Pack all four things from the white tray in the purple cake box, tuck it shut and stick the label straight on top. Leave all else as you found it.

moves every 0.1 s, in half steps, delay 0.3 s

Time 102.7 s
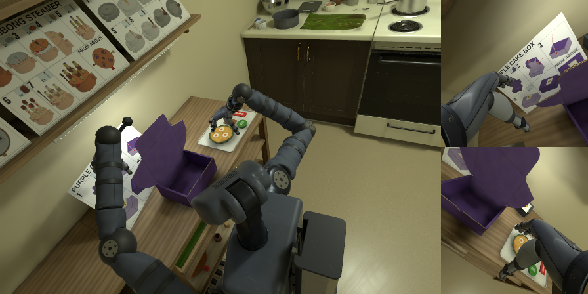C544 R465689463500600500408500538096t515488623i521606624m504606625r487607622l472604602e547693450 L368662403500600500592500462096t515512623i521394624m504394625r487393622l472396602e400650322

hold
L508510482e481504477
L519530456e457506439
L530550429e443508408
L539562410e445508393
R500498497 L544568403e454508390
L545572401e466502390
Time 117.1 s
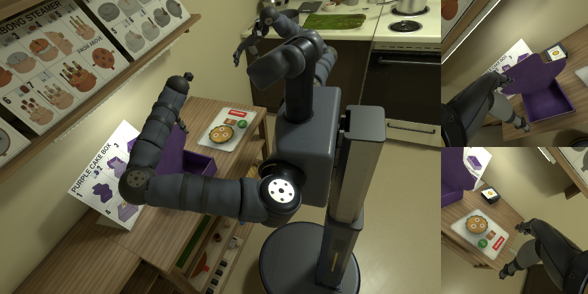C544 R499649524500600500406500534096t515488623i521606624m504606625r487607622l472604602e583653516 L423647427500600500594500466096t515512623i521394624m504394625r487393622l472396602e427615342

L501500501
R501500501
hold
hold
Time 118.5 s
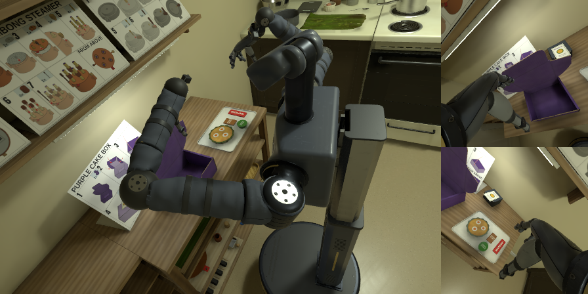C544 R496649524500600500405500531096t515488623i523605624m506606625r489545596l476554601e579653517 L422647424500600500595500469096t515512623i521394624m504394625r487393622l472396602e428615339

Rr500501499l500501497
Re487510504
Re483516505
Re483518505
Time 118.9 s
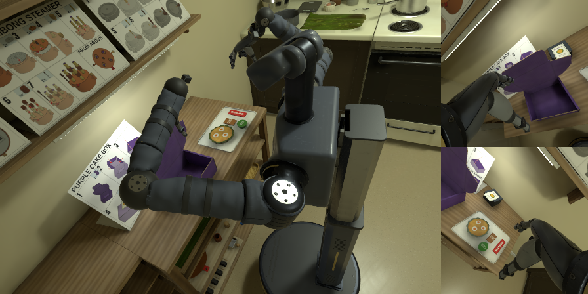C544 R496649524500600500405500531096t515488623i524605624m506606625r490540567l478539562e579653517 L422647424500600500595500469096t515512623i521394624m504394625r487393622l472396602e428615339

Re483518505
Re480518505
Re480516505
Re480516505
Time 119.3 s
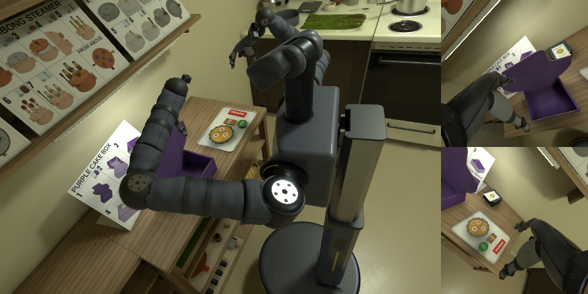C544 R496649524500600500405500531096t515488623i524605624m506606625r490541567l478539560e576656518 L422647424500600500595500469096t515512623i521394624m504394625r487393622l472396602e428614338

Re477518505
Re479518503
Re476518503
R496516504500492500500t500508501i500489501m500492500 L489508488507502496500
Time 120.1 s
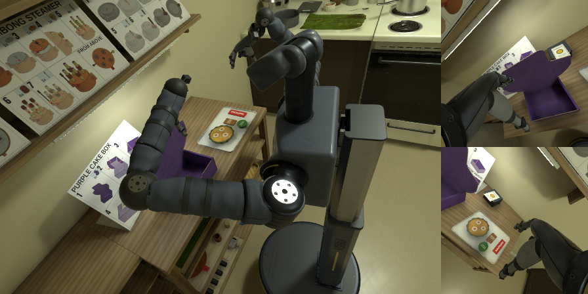C544 R496650524500600500404500529096t515489623i524603625m506605625r490541567l478539560e567664519 L422647424501600502595500468096t515512623i521394624m504394625r487393622l472396602e428616337

R467610535500442503500t500513500i500494500m500488500 L417552421550510478500
R470610538500442503500t500505500i500495500m500495500e499512496 L420552424550510478500e550582383
R469610540501442501500t500504500m500495500 L420552424550510478500
R469608540501442501500t500507500i500495500r500500499l501500499 L426546432545508481500
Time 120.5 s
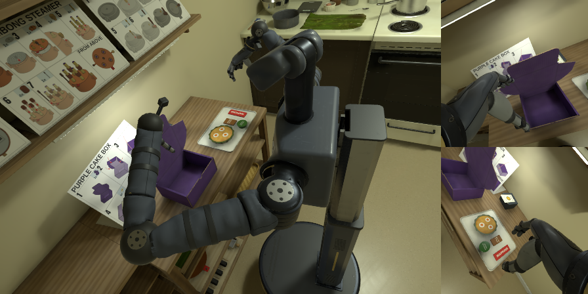C544 R490668530501600499400500495066t515505624i524585625m506589625r490541567l478539560e568674515 L408655412515595529592498461096t515512623i521394624m504394625r487393622l472396602e429634310

R467608538500442503500t500502500i500499500 L437538444537506485500
R466608540500442503500t500509499i499495499m500495499r500500499e441492519 L456524464524504491500
R467610541503444503500t500498500i500501500m501500500e416514512 L481512485
R472600534503448503500m500501500 L497502500503500500500
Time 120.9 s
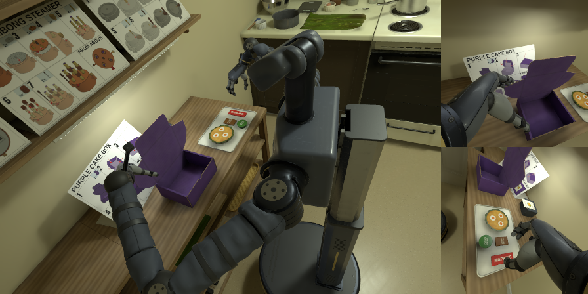C544 R483692538500600499411500454052t515514624i524580625m506581625r490541566l479539560e566674516 L392665397531575558589498454096t515512623i521394624m504394625r487393622l472396602e439650290

R478582526501456501500r500500501
R484552518501470501500 L501500499
R491522505
hold
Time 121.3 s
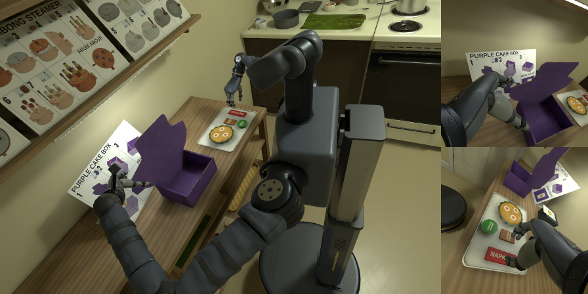C544 R477715546499600498437498422048t515516624i524578625m506579625r490540566l479539559e549675519 L387668393535567565588500452096t515512623i521394624m504394625r487393622l472396602e441654288

hold
R501498501500500500500
hold
hold
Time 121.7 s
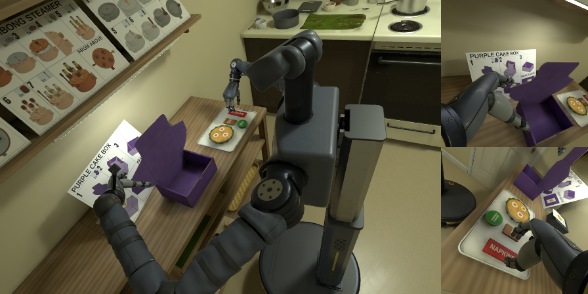C544 R474722548499600498448498415050t515514624i524579625m506580625r490540566l479539559e541677519 L386668392535567566588500452096t515512623i521394624m504394625r487393622l472396602e441654288

hold
hold
hold
hold
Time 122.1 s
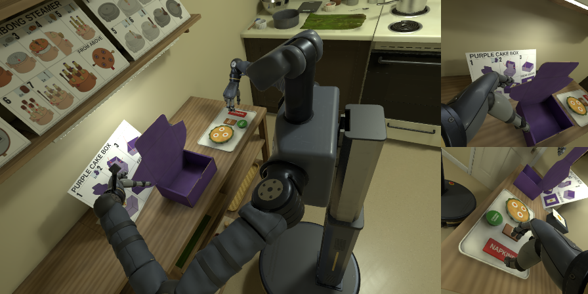C544 R474722548499600498448498415050t515514624i524579625m506580625r490540566l479539559e540677519 L387668392535567565588500452096t515512623i521394624m504394625r487393622l472396602e441654288

R503526506
R505548509
R503554506
R500542503
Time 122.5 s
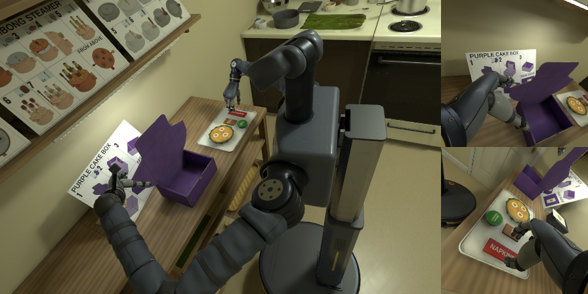C544 R474722548499600498448498415050t515514624i524579625m506580625r490540566l479539559e540677519 L387668392535567565588500452096t515512623i521394624m504394625r487393622l472396602e441654288

R497530497
R497518494
R499510496
hold
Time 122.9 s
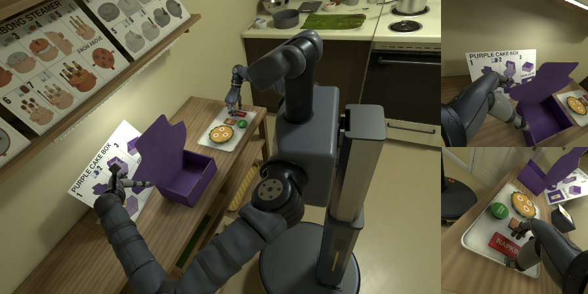C544 R475732549499600498448498415050t515514624i524579625m506580625r490540566l479539559e538680517 L387668393535567565588500452096t515512623i521394624m504394625r487393622l472396602e441654288

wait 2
R500502500t500509500i500492500m500492500
R501500499t500513500i500488500m500488500
Ri500488500m500488500
Rt500507500i500498500m500495500
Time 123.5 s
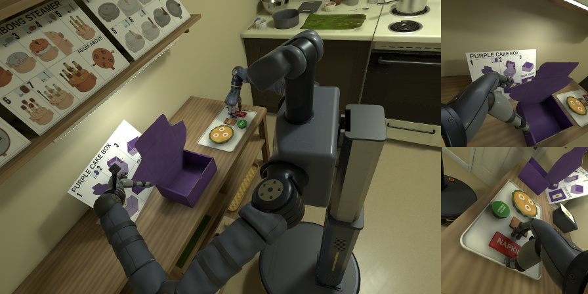C544 R474734549499600499448498415051t515514624i524579625m506580625r490540566l479539559e538680517 L387668392535567565588500452096t515512623i521394624m504394625r487393622l472396602e441654288

Rt501503499i499499499m500499499r500500499
Rt501508498i499497499m500498498r500500498l500500498
Rt501512497i499494499m500495498r500500497
R500498500r500500497l501500497
R500480500t501512498i500493499m500494499r500500497
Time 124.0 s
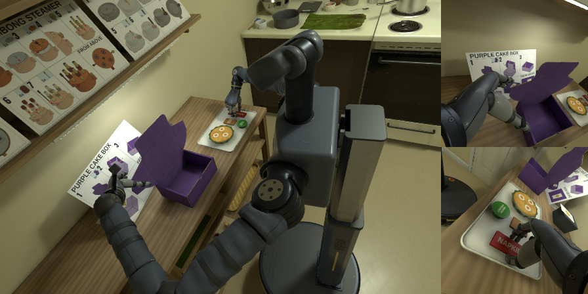C544 R475734549499600499448498415037t515520625i524572625m506572626r490540566l479539559e538680517 L387668392535567565588500452096t515512623i521394624m504394625r487393622l472396602e441654288

R499458499r500500497l501500498
R497432497r500500497l500500498
R495416488
R479424457499500501500r500500497l500500498
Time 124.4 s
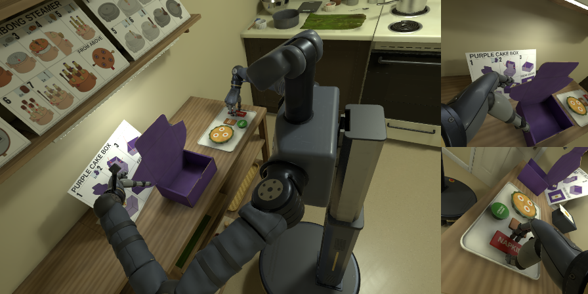C544 R475731549499600498448498415035t515521624i524571626m506571625r490540562l479539556e538680517 L387668393535567565588500452096t515512623i521394624m504394625r487393622l472396602e441654288

R461448422496498501500
R449470400494498503500r500501497l500501498e506516492
R444482391494500503500
R445488387494500503500
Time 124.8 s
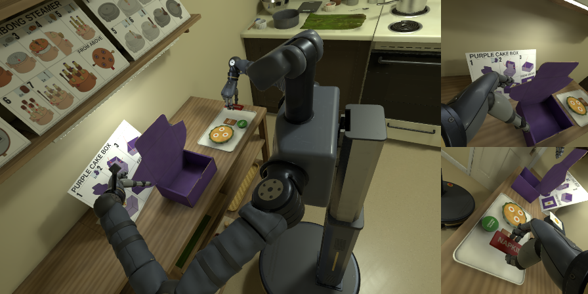C544 R471716543498600498448498415035t515521624i524571626m506571625r490540559l479539554e542677519 L387668393535567565588500452096t515512623i521394624m504394625r487393622l472396602e441654288

R445490387493498504500r500501499l500501499
R444490389493498504500
R442488390493498504500
R444488389r499501499l500501499
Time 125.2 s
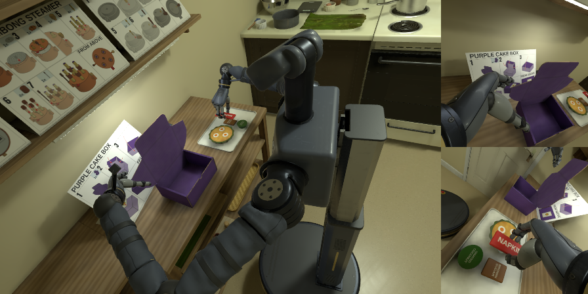C544 R460712519497600495449494414035t515521624i524571626m506571625r490541557l479540552e541681516 L387668392535567565588500452096t515512623i521394624m504394625r487393622l472396602e441654288

R444488389494500505500
R444488389494500505500
R444488389493498504500
R444490389494498503500
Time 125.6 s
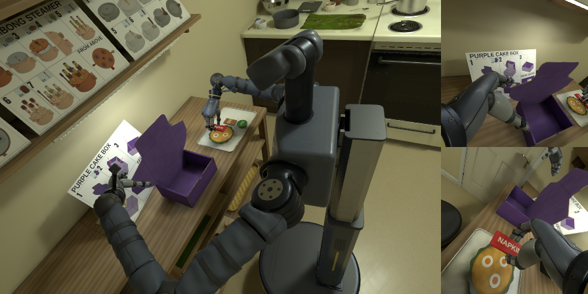C544 R448709495495599491450490414035t515521624i524571626m506571625r490542556l478542551e534688512 L387668392535567565588500452096t515512623i521394624m504394625r487393622l472396602e441654288

R444494389494498503500
R445496387494498505500
R445496387494500505500
R445498390494500503500
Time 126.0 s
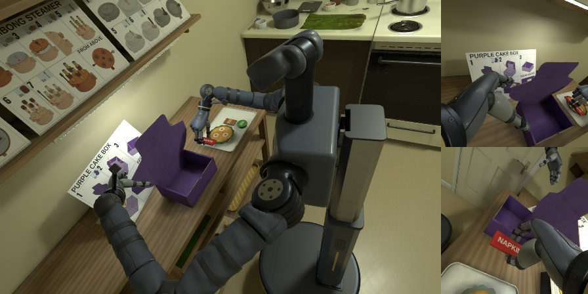C544 R437707474493599487451485414035t515521624i524571626m506571625r490542556l478542551e521693505 L387668392535567565588500452096t515512623i521394624m504394625r487393622l472396602e441654288

R445500390494498503500
R444500389494498505500
R447500392494500505500
R454500409496500504500
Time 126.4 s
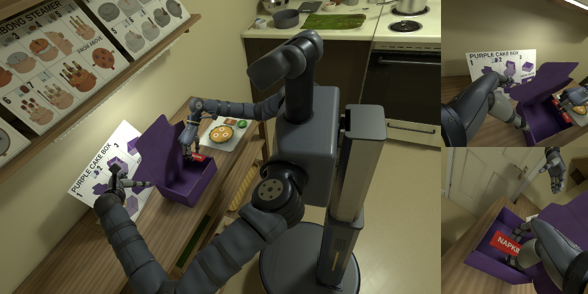C544 R423707447491598483452481414035t515521624i524571626m506571625r490542556l478542551e508697495 L387668392535567565588500452096t515512623i521394624m504394625r487393622l472396602e441654288

R465500429497500503500
R480500461
hold
hold
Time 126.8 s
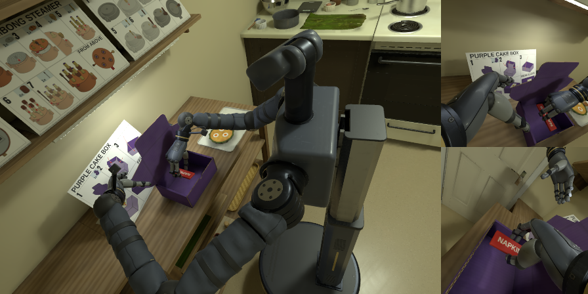C544 R413707426489597479454477414035t515521624i524571626m506571625r490542556l478542551e495698482 L387668392535567565588500452096t515512623i521394624m504394625r487393622l472396602e441654288

hold
hold
hold
hold
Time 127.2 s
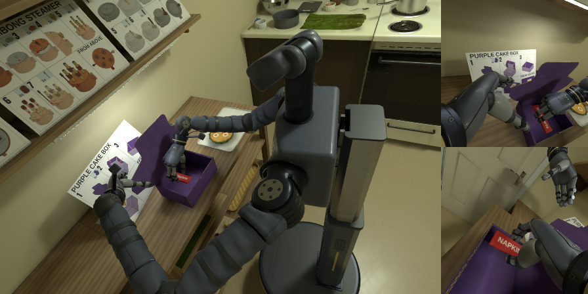C544 R411707423489597479454476415035t515521624i524571626m506571625r490542556l478542551e493698479 L387668392535567565588500452096t515512623i521394624m504394625r487393622l472396602e441654288

hold
R500530500
R499562499
R499584499
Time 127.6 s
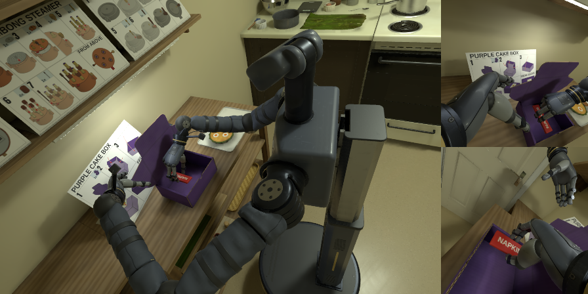C544 R411707423489597479454476415035t515521624i524571626m506571625r490542556l478542551e493698479 L387668392535567565588500452096t515512623i521394624m504394625r487393622l472396602e441654288

R500586500
R503574500t502512498m500494498r500501500
R501556499
R500538500
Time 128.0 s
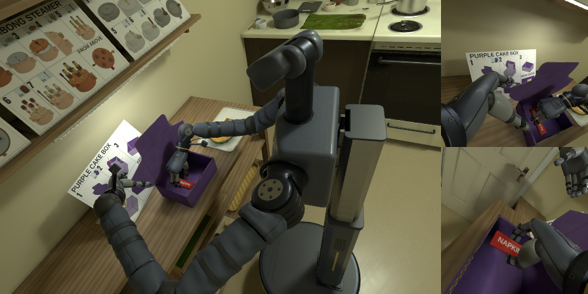C544 R411718423489597479454476415035t515521624i524571626m506571625r490542556l478542551e496701478 L387668392535567565588500452096t515512623i521394624m504394625r487393622l472396602e441654288

R500526500
R500512500
hold
hold
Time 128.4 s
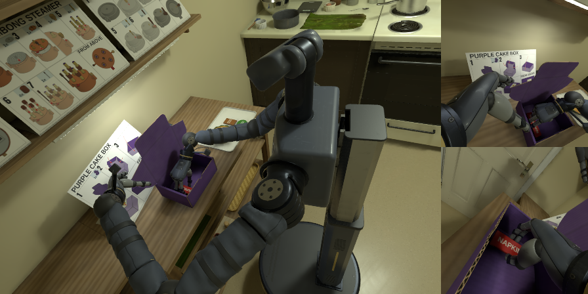C544 R411731423489597479454476415035t516521624i524571626m507571625r490543556l478542551e499705476 L387668392535567565588500452096t515512623i521394624m504394625r487393622l472396602e441654288

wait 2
R501498501493500504500t500506499i499497499m500497499
R500496500486500508500t500499500i500499500m500499500
R500494500481500512500t500498500i500502500m500502500
R500492500478500512500t500498500i500503500m500503500
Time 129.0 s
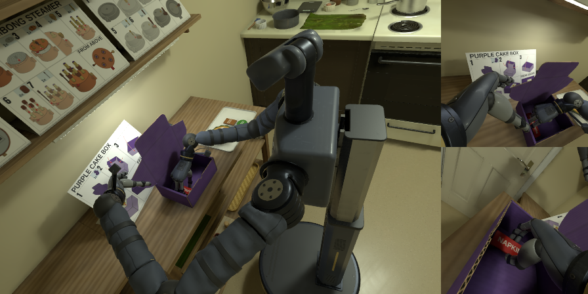C544 R411732422488597478454475415035t516521624i524571626m507571625r490543556l478542551e499705476 L387668392535567565588500452096t515512623i521394624m504394625r487393622l472396602e441654288

R499492499475500512500t500497500i500504500m500504500
R500488497474500513500t500493500i500509500m500508500r500499502l500499501
R503466503481500512500t500492500i500510500m500509500r500500504l501498505
R505440512r500499504l500499503
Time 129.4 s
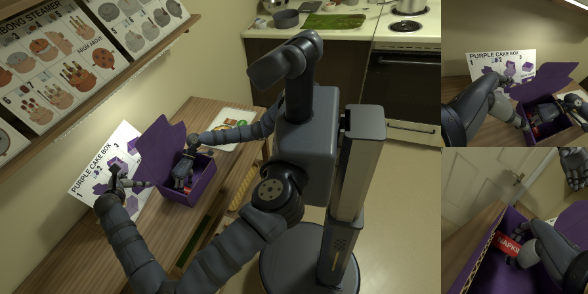C544 R411730422481591464457460420040t515518624i524573626m507573625r490543556l478542551e503708475 L387668392535567565588500452096t515512623i521394624m504394625r487393622l472396602e441654288

R510412520510500493500t500498500m500504500r500498507l501498506
R518398532525500485500i500501500
R531420561528500486500
R543454591522502488500r500500502l500500502
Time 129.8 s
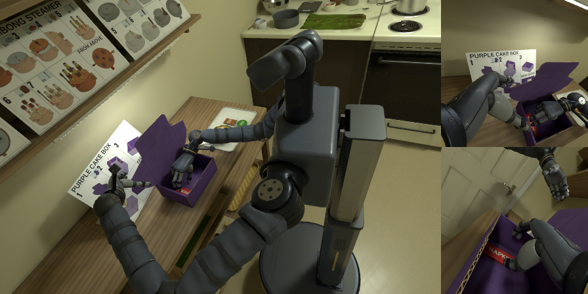C544 R411721423476586455459449424057t515510624i524583626m507582625r490542560l478540554e506709475 L387668392535567565588500452096t515512623i521394624m504394625r487393622l472396602e441654288

R551482608515502489500
R553494611509502492500r500500501
R553500611507500493500e554486550
R553502611509500495500
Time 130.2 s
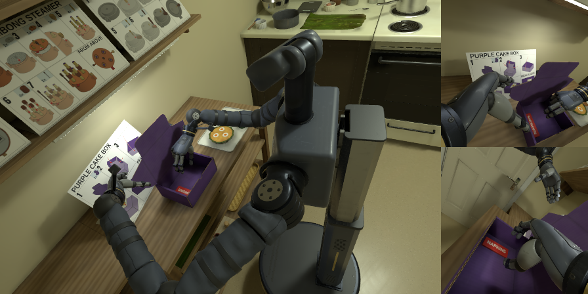C544 R418707438484595472454468417058t515511624i524584626m507583625r490540565l478539559e504701488 L386668392535567566588500452096t515512623i521394624m504394625r487393622l472396602e441654288

R553502611510500493500
R555504613510502493500
R553506614509502495500
R553508611509500495500
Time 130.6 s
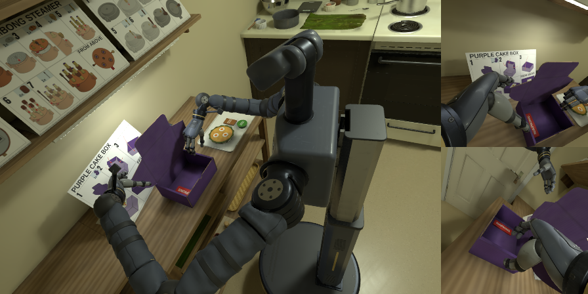C544 R430707462487597478452475416058t515511624i524584626m507583625r490540566l478539559e516697499 L387668392535567566588500452096t515512623i521394624m504394625r487393622l472396602e441654288

R552508610510500493500
R552510610510502493500
R553512611510502493500
R553512611509502495500
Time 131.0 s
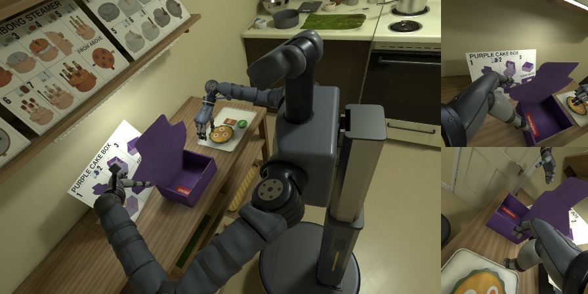C544 R442708487491598485451482415058t515511624i524584626m507583625r490540566l478539559e527691509 L387668393535567565588500452096t515512623i521394624m504394625r487393622l472396602e441654288

R553510611509502495500
R552512610510502493500
R551516608510500493500
R548522600509500495500
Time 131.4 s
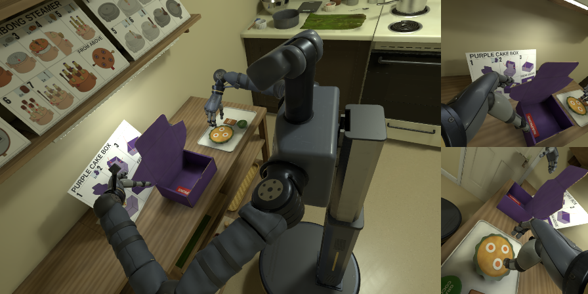C544 R453711511494599491449490415058t515511624i524584626m507583625r490540566l478539559e537684514 L387668392535567566588500452096t515512623i521394624m504394625r487393622l472396602e441654288

R533542565507500496500
R513556526
R501542504501500499500
hold
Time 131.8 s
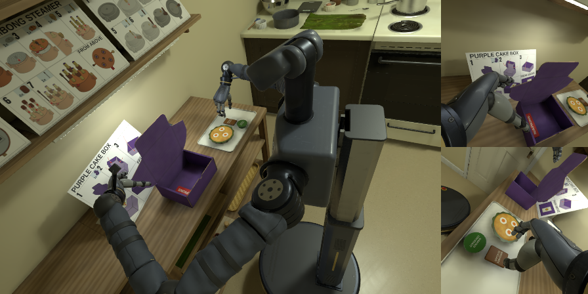C544 R464715533498600497448497415058t515511624i524584626m507583625r490540566l478539559e540678518 L387668392535567565588500452096t515512623i521394624m504394625r487393622l472396602e441654288

hold
hold
hold
R500500500
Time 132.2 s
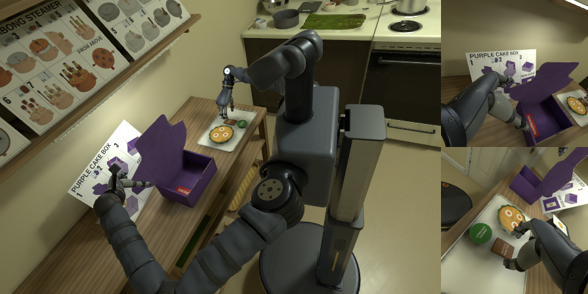C544 R464722535499600498448498415058t515511624i524584626m507583625r490540566l478539559e540680517 L387668392535567565588500452096t515512623i521394624m504394625r487393622l472396602e441654288

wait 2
R501524499500498500500
R501546499500496500500
R501552499
R500542500
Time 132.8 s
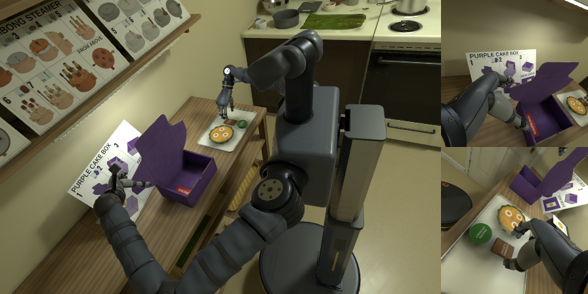C544 R464722535499600499448498415058t515511624i524584626m507583625r490540566l478539559e540680517 L387668392535567565588500452096t515512623i521394624m504394625r487393622l472396602e441654288

R501530499
R501520499
R500510500
hold
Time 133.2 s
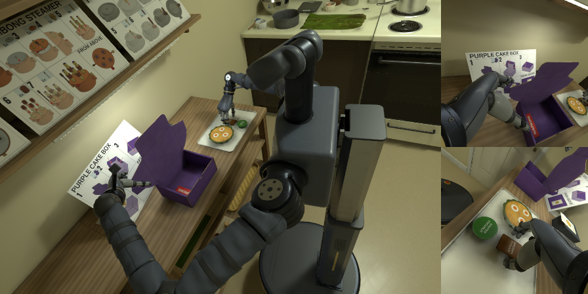C544 R464732534499600498449498414058t515511624i524584626m507583625r490540566l478539559e539683515 L387668393535567565588500452096t515512623i521394624m504394625r487393622l472396602e441654288

hold
Rt499504500i500496500m500496500
Rt499512500i500488500m500488500
Rm500488500
Rt500511500i500487500m500488500
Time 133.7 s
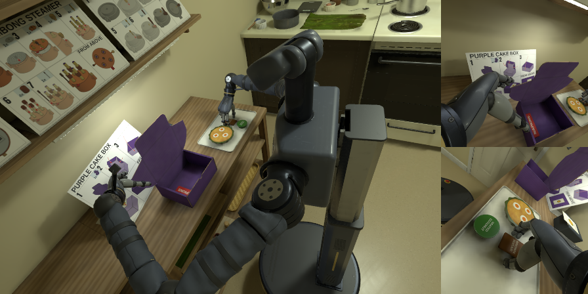C544 R465734534499600499449498414057t516511624i524583626m507583625r490540566l478539559e539684515 L387668392535567565588500452096t515512623i521394624m504394625r487393622l472396602e441654288

Rt500500499i499498500m500499500
Rt501505499i499498499m500498499
Rt501511498i499497498m499497498r500500497l501500498
Rt501514498i499495499m499495498
Rt501513498r500500497l501501497
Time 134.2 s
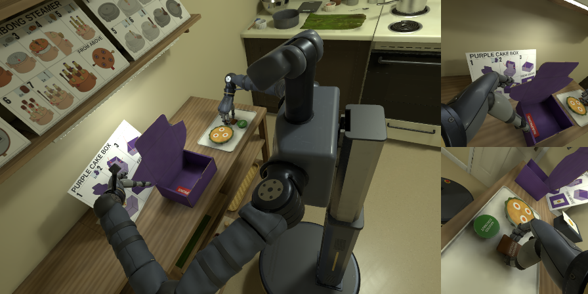C544 R465733534499600499449498414041t515517625i524573626m507573626r490540566l478539559e539684515 L387668392535567565588500452096t515512623i521394624m504394625r487393622l472396602e441654288

Ri500494499r500500497l501501497
Rm500494499
Rr500500497l500500498
Rr500501497l500500498
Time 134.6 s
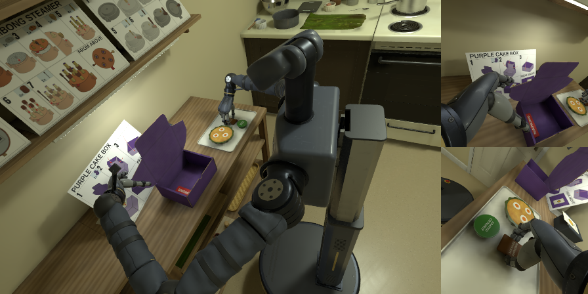C544 R465734534499600499449498414041t515517624i523573626m506573625r490540563l479540557e539684515 L387668392535567565588500452096t515512623i521394624m504394625r487393622l472396602e441654288

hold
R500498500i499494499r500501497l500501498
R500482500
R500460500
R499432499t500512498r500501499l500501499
